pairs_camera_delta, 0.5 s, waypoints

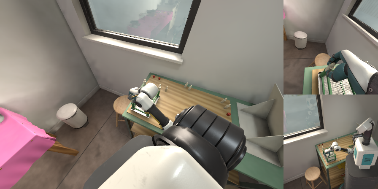R -66 41 677, -21 65 73, -51 -71 49, 16, tips 15 32 124, 24 63 125, 6 63 125, -10 43 56, -22 41 51. Base. Head -40 52. Camera 705, 0 -62 -79

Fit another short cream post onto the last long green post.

position x=+22 y=-40 z=-16 rotation rx=-0.6 ry=+3.8 rz=+2.8 grip=+18 thumb thumb_x=+0 thumb_y=-10 thumb_z=+0 index index_x=+0 index_y=+8 index_z=+0 middle middle_x=+0 middle_y=+9 middle_z=+0 ring ring_x=+0 ring_y=-2 ring_z=+6 little little_x=+0 little_y=-2 little_z=+4
